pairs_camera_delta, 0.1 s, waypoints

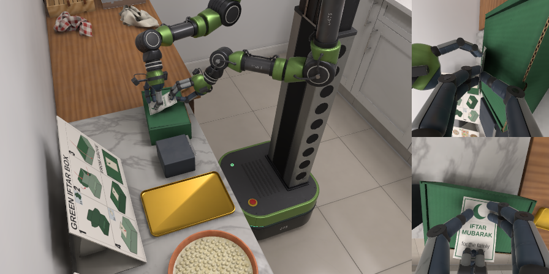R -198 -131 1391, -14 70 70, -48 -67 56, 23, tips 0 -21 146, 12 20 146, -12 20 146. L -123 -153 1392, -91 39 9, 33 60 73, 0, tips 0 6 144, 12 -5 146, -12 -6 146. Base. Camera 1837, 0 -70 -72

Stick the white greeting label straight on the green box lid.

R: position x=+0 y=+9 z=+9 rotation rx=-0.2 ry=+0.2 rz=+0.4 grip=+1 thumb thumb_x=+0 thumb_y=+0 thumb_z=+0 index index_x=+0 index_y=+0 index_z=+0 middle middle_x=+0 middle_y=+1 middle_z=+0 | L: position x=+0 y=+1 z=+1 rotation rx=-0.4 ry=-0.6 rz=-0.6 thumb thumb_x=+0 thumb_y=-16 thumb_z=-8 index index_x=+0 index_y=+13 index_z=-7 middle middle_x=+0 middle_y=+13 middle_z=-7 | base forward=+0 left=+0 turn_left=+0.0
